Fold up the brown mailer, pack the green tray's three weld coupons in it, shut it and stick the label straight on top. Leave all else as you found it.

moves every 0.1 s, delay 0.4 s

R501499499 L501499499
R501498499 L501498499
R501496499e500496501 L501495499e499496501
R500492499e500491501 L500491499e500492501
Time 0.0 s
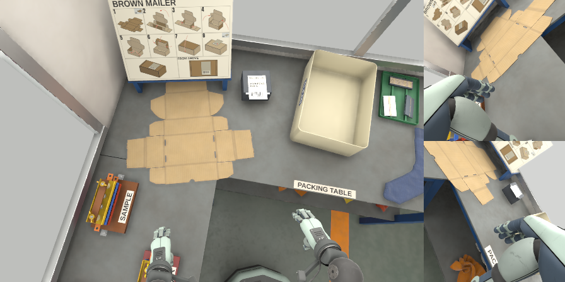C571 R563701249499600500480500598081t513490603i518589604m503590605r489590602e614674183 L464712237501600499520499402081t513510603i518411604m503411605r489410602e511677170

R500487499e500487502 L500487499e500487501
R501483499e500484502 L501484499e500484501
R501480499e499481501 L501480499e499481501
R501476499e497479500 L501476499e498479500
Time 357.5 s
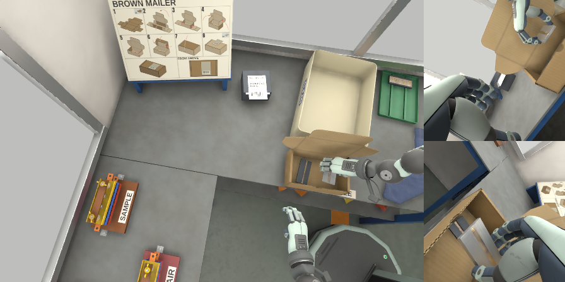C571 R603725300503599512405499530040t513514604i518566605m504567605r490563602e688670311 L557705256484588545483542411056t512495604i518426605m503427605r490426602e584632162

R501527500
R501519500
R502511499t501511498i499494499m500495499
Rt500501500i500499500m500499500r500499500
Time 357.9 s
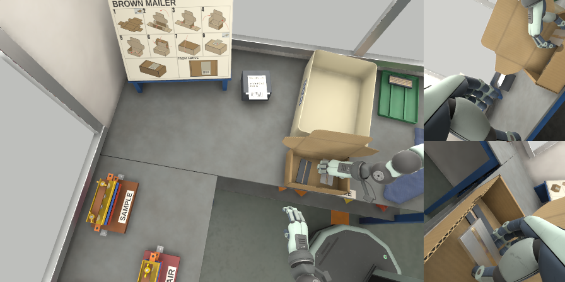C571 R605738301504599513404500528040t513514604i518566605m504567605r490563602e690678312 L557705256484588545483542411056t512495604i518426605m503427605r490426602e584633162

Rt500499500i500501500m500501500r500501500
Rm500501500r500502500
Ri500501500m500501500
Rt500499500i500502500m500502500r500502500
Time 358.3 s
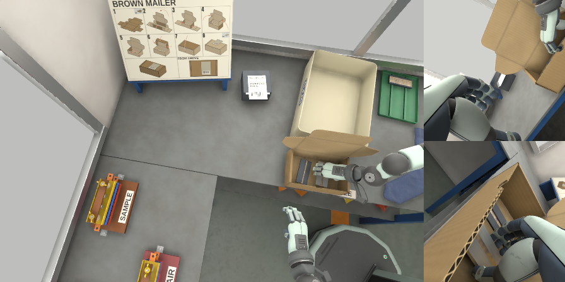C571 R605746301503599513404499528041t513513604i518567605m504567606r490563602e690681311 L557705256484588545483542411056t512495604i518426605m503427605r490426602e584632162

Rt500495500i500506500m500505500r500505500
Rt500492500i500509500m500506500r500509500
Rt500494500i500509500m500504500
Rt500497500i500506500
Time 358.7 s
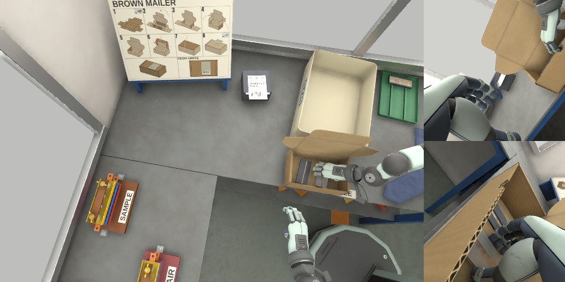C571 R605746301503599513404500528044t513512605i518568605m504568606r490565602e690681311 L557705256484588545483542411056t512495604i518426605m503427605r490426602e584633162

Ri500502500
Ri500499500m499500500
R501488499500498500500i500498500
R500467497499496500500t500501500i500497500
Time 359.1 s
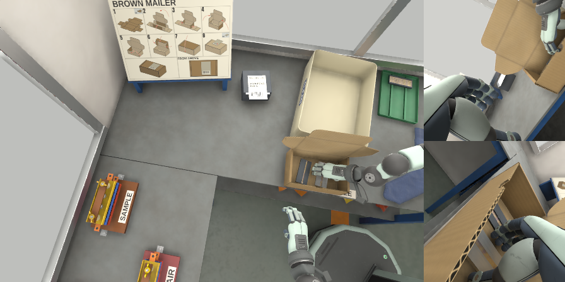C571 R605746301504599513404500528058t513505605i518578605m504573606r490573602e690681311 L557705256484588545483542411056t512495604i518426605m503427605r490426602e584633162

R502453495497494501500e504479504
R505450494497493501500i500497500e507480505
R515460491498493501500
R528475487498494501500
R539488485497493501500
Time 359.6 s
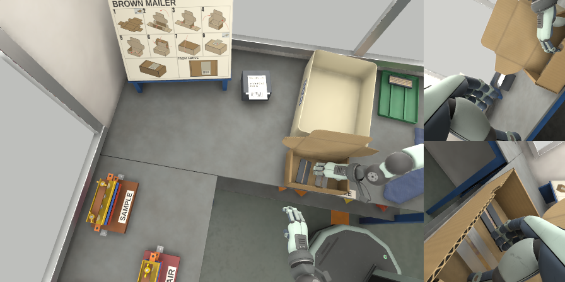C571 R605734300502599512403500523056t513505605i518575605m503573606r490573602e691675312 L557705256484588545483542411056t512495604i518426605m503427605r490426602e584632162

R546496486498492501500
R550499487499490501500
R552500489499488500500e551506505
R552500492499487499500
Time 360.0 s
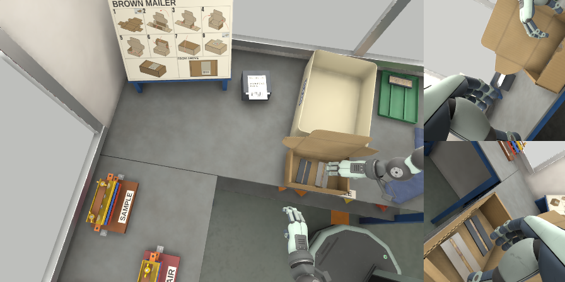C571 R616722295500600508401499512055t513506605i518573605m503573606r490573602e701670316 L557705256484588545483543411056t512495604i518426605m503427605r490426602e584632162

R552501494499487499500
R550501502500490500500
R546502513500497500500
R540502526499504499500
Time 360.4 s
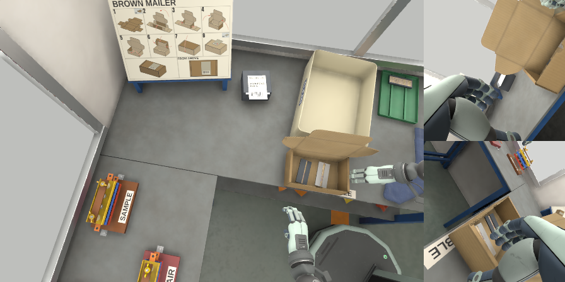C571 R638722290498600507400498495055t513506605i518573605m503573606r490573602e723671318 L557705256484588545483542411056t512495604i518426605m503427605r490426602e584633162

R533503536499510499500
R527504542500513500500
R525504545500514500500
R525504546500514500500
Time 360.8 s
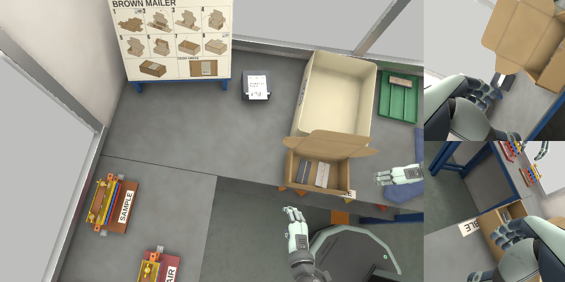C571 R658723296497600507401498490055t513506605i518573605m503573606r490573602e748670312 L557705256484588545483542411056t512495604i518426605m503427605r490426602e584633162

R525503546500514500500
R525502546500515500500
R523502544501515500500
R520503541501515502500
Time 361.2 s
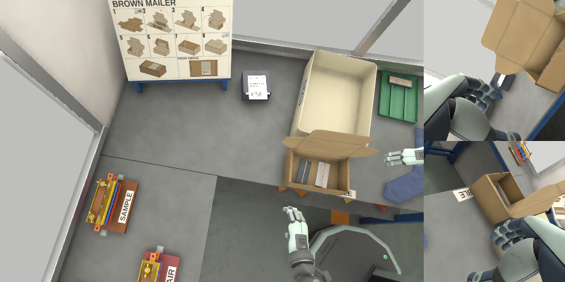C571 R669725316499600507400498510055t513506605i518573605m503573606r490573602e761670304 L557705256484588545483542411056t512495604i518426605m503427605r490426602e584633162

R517503537502517504500e507497495
R515503534502518505500e505497495
R514503534502518506500e503499497
R513503534502517506500e501501499
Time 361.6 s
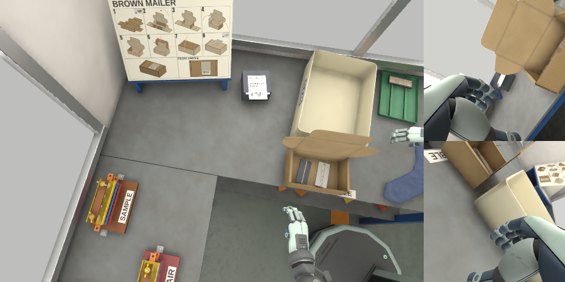C571 R678726333499600507404497529055t513506605i518573605m503573606r490573602e766670301 L557705256484588545483542411056t512495604i518426605m503427605r490426602e584633162

R512503534502517506500e499501501
R512503534502518506500e498502502
R513503533502518506500e496502503
R512507533502515505500
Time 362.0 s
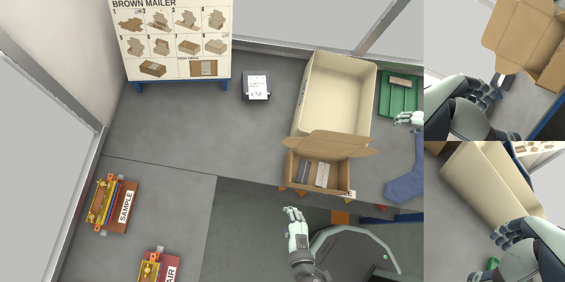C571 R684728349494599510416489553055t513506605i518573605m503573606r490573602e768669299 L557705256484588545483542411056t512495604i518426605m503427605r490426602e584632163

R509516533501510503500
R506516525501505502500
R503508511501502501500 L500500499
hold
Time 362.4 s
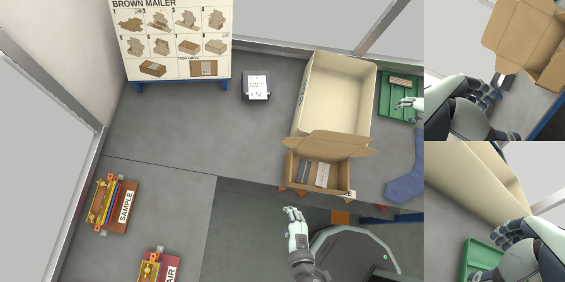C571 R689730365488598515434481572055t513506605i518573605m503573606r490573602e767670300 L557705256484588545483542411056t512495604i518426605m503427605r490426602e584633163

hold
hold
hold
hold
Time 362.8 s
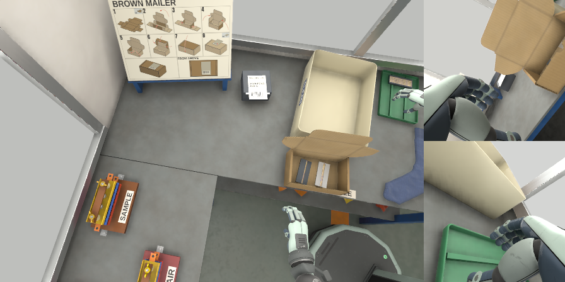C571 R692735374487598516440479577055t513506605i518573605m503573606r490573602e764671302 L557705256484588545483542411056t512495604i518426605m503427605r490426602e584633163

R498499498
hold
hold
hold
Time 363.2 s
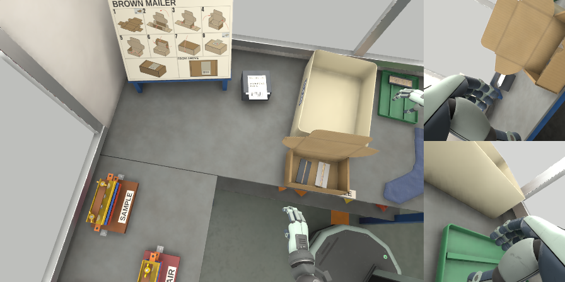C571 R692735374487598516439479577055t513506605i518573605m503573606r490573602e764671302 L557705256484588545483542411056t512495604i518426605m503427605r490426602e584633163

R499507497
R499515496
R499518497
R499516497
R499509492
